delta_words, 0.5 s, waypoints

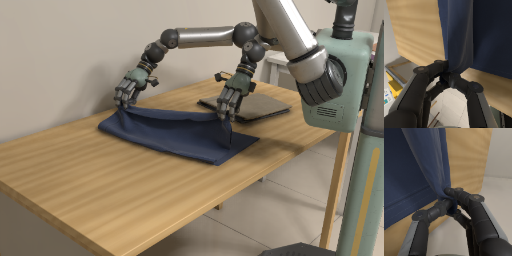R -216 633 1674, -44 69 -57, -41 -72 -56, 0, tips 0 0 140, 23 1 143, 0 18 149, -23 -2 141. L 144 584 1483, -34 83 -44, 51 55 66, 0, tips 0 -2 139, 23 2 142, 0 -18 148, -23 5 140. Base. Camera 721, 2 39 92, 100 -6 0

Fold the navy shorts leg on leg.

R right 11 down 12 away 16 tipnear 1 tipleft 1t500516489i500493496m500476490r500498499 L right 22 down 34 away 29 tipnear 1t500485489i500505497m500524490r500500500 B500500500
